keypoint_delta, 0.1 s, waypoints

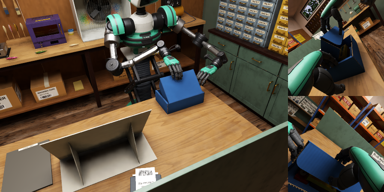R 161 630 1059, 15 91 -38, 35 -41 -84, 45, tips 15 20 124, 21 80 126, 4 81 125, -12 87 121, -27 78 109. L 311 713 1101, -37 88 -29, 71 47 53, 57, tips 15 -11 125, 21 -83 126, 4 -83 125, -13 -83 122, -28 -85 109. Base. Camera 1584, -4 58 81, 100 6 0

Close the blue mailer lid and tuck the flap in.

R501502498505493487494507515t501505500i500495499m500497500r500499500l500498500 L496509498495495497515512512t500499500i500509500m500500500l501501500 B500499500
